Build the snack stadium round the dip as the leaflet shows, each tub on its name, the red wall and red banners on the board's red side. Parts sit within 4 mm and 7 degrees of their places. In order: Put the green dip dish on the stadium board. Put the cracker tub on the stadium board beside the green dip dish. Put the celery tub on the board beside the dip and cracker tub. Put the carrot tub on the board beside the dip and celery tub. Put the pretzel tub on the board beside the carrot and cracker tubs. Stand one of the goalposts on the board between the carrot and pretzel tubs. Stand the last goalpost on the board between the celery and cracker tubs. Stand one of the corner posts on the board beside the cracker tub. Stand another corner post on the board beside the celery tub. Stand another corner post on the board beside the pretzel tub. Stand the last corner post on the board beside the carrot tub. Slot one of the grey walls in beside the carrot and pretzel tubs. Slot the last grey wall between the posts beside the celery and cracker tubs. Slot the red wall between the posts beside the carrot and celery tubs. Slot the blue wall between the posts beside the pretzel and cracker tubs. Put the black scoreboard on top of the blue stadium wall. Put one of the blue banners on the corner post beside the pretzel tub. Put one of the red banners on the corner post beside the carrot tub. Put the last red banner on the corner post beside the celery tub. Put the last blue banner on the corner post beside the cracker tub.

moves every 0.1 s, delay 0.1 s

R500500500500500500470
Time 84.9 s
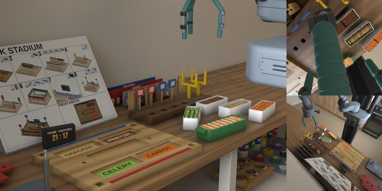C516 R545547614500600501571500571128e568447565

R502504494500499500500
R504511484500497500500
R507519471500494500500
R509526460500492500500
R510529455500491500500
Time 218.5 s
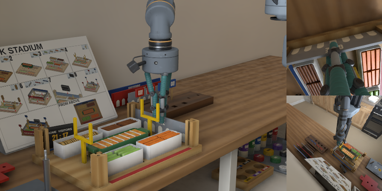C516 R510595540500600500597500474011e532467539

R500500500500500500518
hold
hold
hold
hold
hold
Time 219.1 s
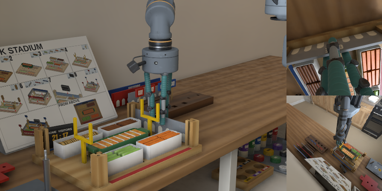C516 R510595540500600500597500474030e532467539

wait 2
R500488500
R499475502500499500500
R499468511500494500500
R500468522501489500500
R499476532501485500500
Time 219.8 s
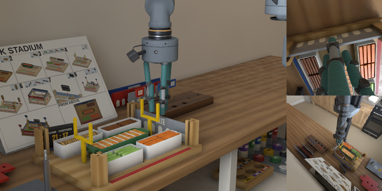C516 R510586542500600501597501478029e538460540

R498487537500483500500
R497495539500481500500
R497499539501481500500
R498500538501482500500
R498500538501482500500
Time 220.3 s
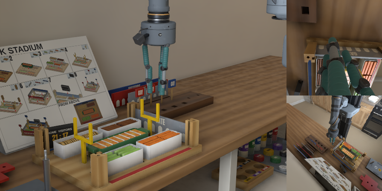C516 R509579561499600502600501510029e544457553

R498500539501481501500
R498500539501481501500
R498500539501481500500
R498500539501481500500
R498500538501482500500
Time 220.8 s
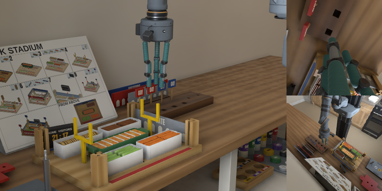C516 R508579585498600502588501547029e547462569

R497500539501482501500
R497500539502481501500
R498500539502481500500
R498500538501481500500
R498501538501482500500
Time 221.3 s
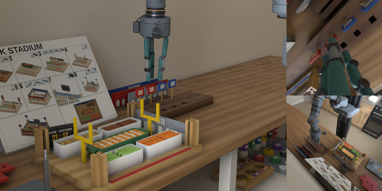C516 R507579606497600504567499575029e549469582

R498501539502482501500
R497501538502481501500
R498505539502481500500
R497511537502482500500
R497521532501485500500
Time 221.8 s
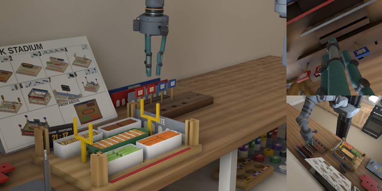C516 R506580625496600505540497592029e550477591

R497527524501489500500
R498525514501494501500
R498518505501498501500
R500509501
hold
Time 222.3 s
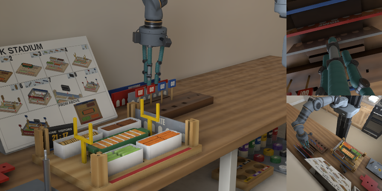C516 R505592636495600505523497597029e549493598

hold
hold
hold
R499508500
R499515500
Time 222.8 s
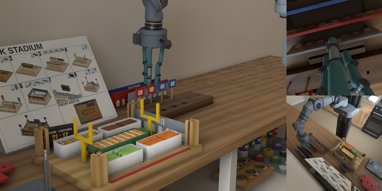C516 R505592636495600505523496597029e549493598

R499516501
R499513501
R500507500
hold
hold
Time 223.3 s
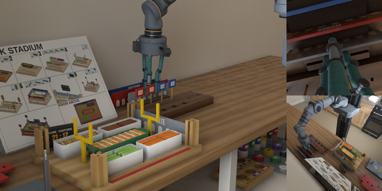C516 R505599636495600505523496597029e549499598

hold
R500500500500500500478
hold
hold
hold
hold
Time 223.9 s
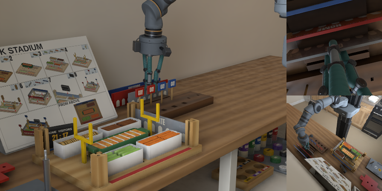C516 R505599636495600505523496597013e549498598

hold
hold
hold
hold
hold
R500488500
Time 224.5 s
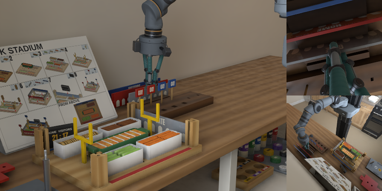C516 R505599636495600505523496597011e549498598

R500475499
R500461494500502500500
R499453487500505500500
R497453477499508499500
R495458467498511499500
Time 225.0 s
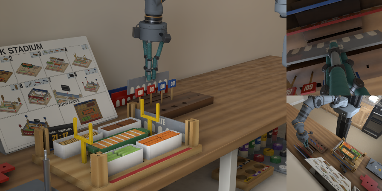C516 R504583634494600506527496596011e550485596

R494466459498515499500
R493474454499518499500
R492482451499518499500
R491487449498518500500
R491492450498519500500
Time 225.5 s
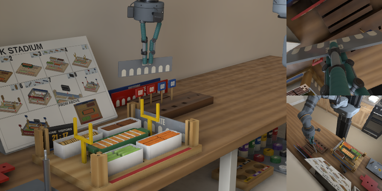C516 R501566612496600505553498585011e549467581

R492495451498519499500
R492497451498518499500
R492499451499518500500
R492500451499519500500
R492500451499519500500
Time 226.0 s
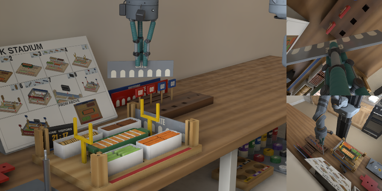C516 R496564582497600504581500559011e545459561

R492499451499518499500
R492500452499518499500
R492500451499519500500
R492500451499519500500
R491499451499518500500
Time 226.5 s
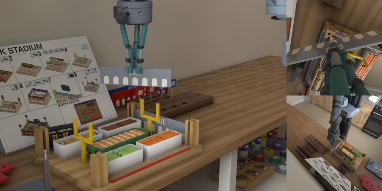C516 R492564558499600503595500530011e541458548

R491500451499518500500
R492500451499518500500
R492500451499519500500
R492500454499518500500
R492500457499517500500
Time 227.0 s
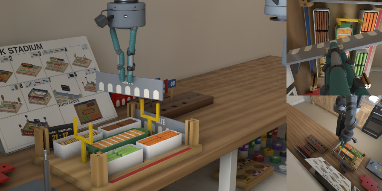C516 R487564528500600501600500492011e537459528

R494500465499513500500
R496500475500509500500
R498500488500505500500
hold
hold
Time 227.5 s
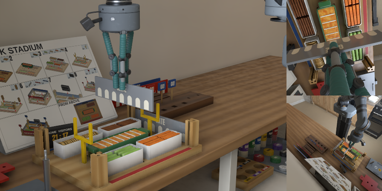C516 R485564514500600501597500474011e535461520

hold
hold
B500504500
B500514500
B499529500
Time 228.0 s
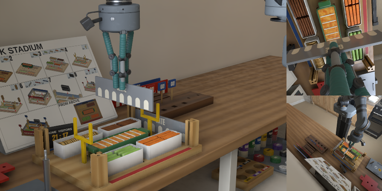C516 R484564514500600501597500474011e535461520

B499543500
B499553500
B498558500
B498557500
B499553500
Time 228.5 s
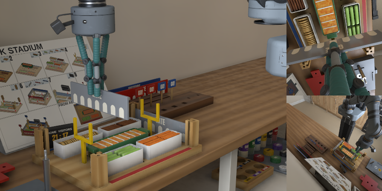C516 R468564497500600501597500474011e519461503

B499544500
B499532500
B500517500
R502498502
hold
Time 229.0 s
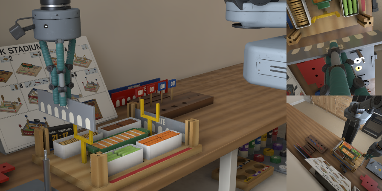C516 R453564481501600501597500474011e504461488

hold
hold
hold
hold
hold
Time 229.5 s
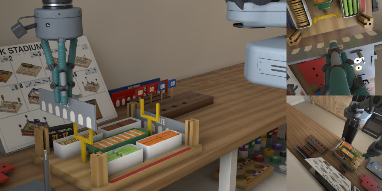C516 R454564482500600501597500474011e504461488

hold
hold
hold
R500507500
R500515501
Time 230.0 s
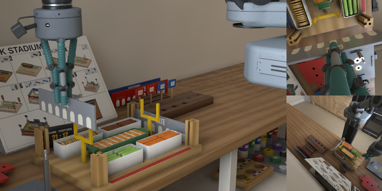C516 R454564482500600501597500474011e504461488

R499521503
R499522504
R500517503
R500511502
R500505500
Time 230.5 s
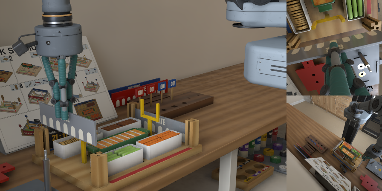C516 R453574483500600501597500474011e500466489

hold
hold
R500500500
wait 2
R500501500
R500503501
R501505501500500501500
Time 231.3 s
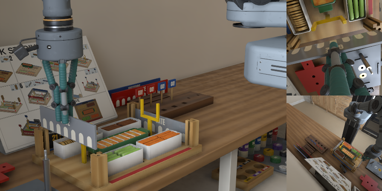C516 R454575483500600501597500474011e500466489

R501505501
R501505500
R500505500
R500505499
R500505500
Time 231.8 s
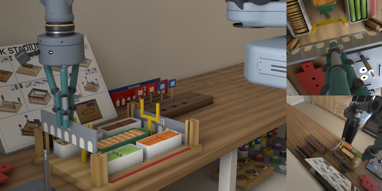C516 R454579483499600501597501474011e499468489

R500506500
R500505500
hold
hold
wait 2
R500509500
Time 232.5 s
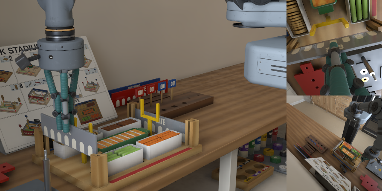C516 R454581483499600501597501474011e499469488

R500520500
R500526500
R500525500
R500522500
R500517500
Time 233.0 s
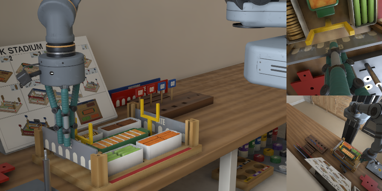C516 R454592483500600501597500474011e495477488

R500509500
hold
hold
R500501500500500500518
hold
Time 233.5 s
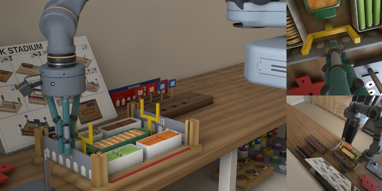C516 R454595483500600501597501475012e494478488

hold
hold
hold
hold
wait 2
R500488500
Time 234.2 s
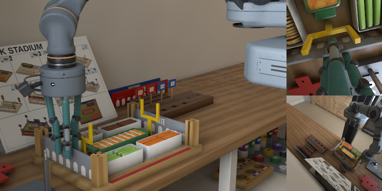C516 R454595483500600501597501475029e494478488

R500474501500500500503
R501461503
R502454506500498500500
R504459514501495500500
R507470523501493500500
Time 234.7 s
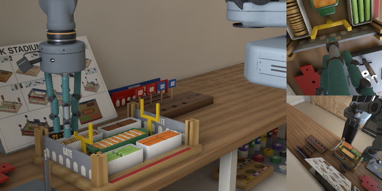C516 R454580484499600501597501476032e499468490

R510485536501490500500
R512496546502487500500
R513500551502486501500
R514500552502486501500
R515500552502485501500
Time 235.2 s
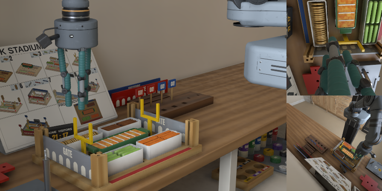C516 R460572507496600503600504498032e508459506

R515500552503485501500
R514500552503485501500
R513500552503485501500
R514500553503486500500
R514500552503486500500
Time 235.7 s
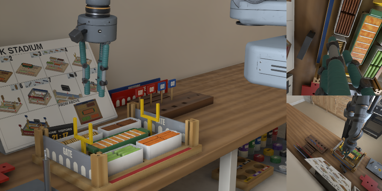C516 R467572533493600506597505524032e513457520

R514500552503485501500
R514500551503485501500
R515500551504485501500
R514500552504485500500
R514500552503486500500
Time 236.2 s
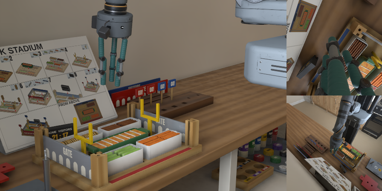C516 R475572562490599510586504551032e521457537

R514500552503486500500
R514500552504485500500
R514500552504485500500
R514500552504485501500
R514500552505485501500
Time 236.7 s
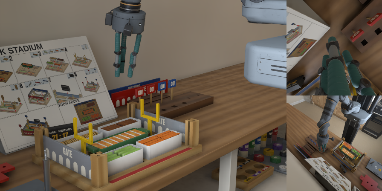C516 R483572590487598513569500572032e529461554

R514500552505486500500
R514500551504486500500
R514500552505485500500
R514500552505485500500
R513500549505486500500
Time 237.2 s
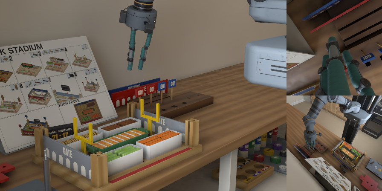C516 R491572619483597516547493588032e538470570

R512502546505488500500
R509514537504490500500
R507527527503493499500
R503535516502495500500
R500536508
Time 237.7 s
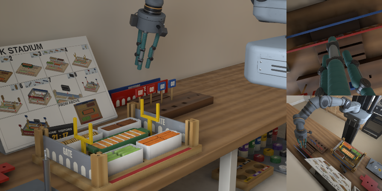C516 R497578641481596519527487595032e543485582

R500529503
R499519500501500500500
R499509499
hold
hold
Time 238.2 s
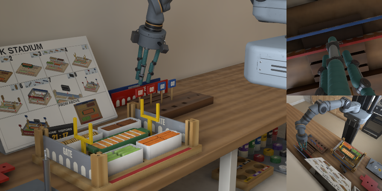C516 R497591643480596519525486596032e542495584

hold
hold
R500507501
R500514501
R500516500
R499513500501500500500
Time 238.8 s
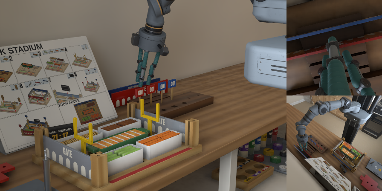C516 R498594643480596519525486596032e542498585

R500507500
hold
hold
R500500500
R500500500500500500481
hold
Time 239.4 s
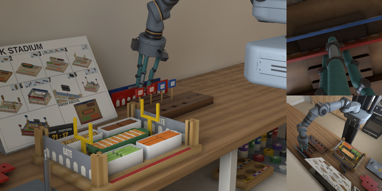C516 R497597643480596520525485596032e541500585

hold
hold
hold
hold
hold
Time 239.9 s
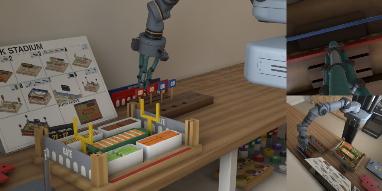C516 R498597643480596520525485596015e541500585

hold
hold
hold
R499500501
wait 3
R499499501
R498497502
R498496502
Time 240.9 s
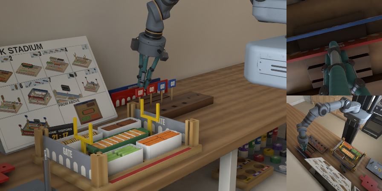C516 R497597643481596520525485596015e541500585

R499495502
R499495502
R499496502
R499498501
hold
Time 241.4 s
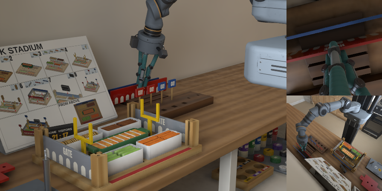C516 R497595644480596520525485596014e541500585

hold
R500500500500500500493
R500500500500500500493
R500500500500500500493
hold
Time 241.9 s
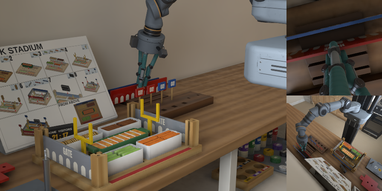C516 R497595644481596520525486596013e541500585

R500500501500500501494
R500500501500500501494
R500500501500500500494
R499500500
hold
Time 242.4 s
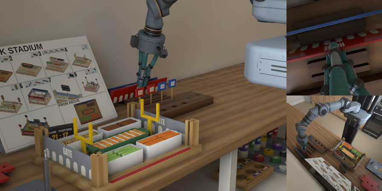C516 R497595644480596519525486596011e541500585

hold
hold
R502490498
R503479496
R505468495
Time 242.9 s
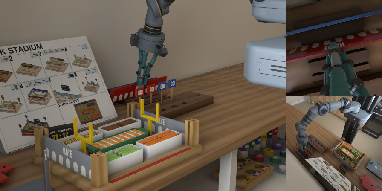C516 R497590643480596520525485596011e542495584

R503461493
R502456486
R503455478499500499500
R503458468498500498500
R503465460
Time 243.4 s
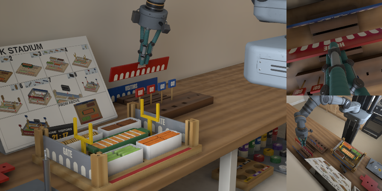C516 R499570636480596520525485596011e544477579

R502475453498500498500
R503483448497501497500
R502490446496501497500
R502496445497500497500
R502499445497500497500
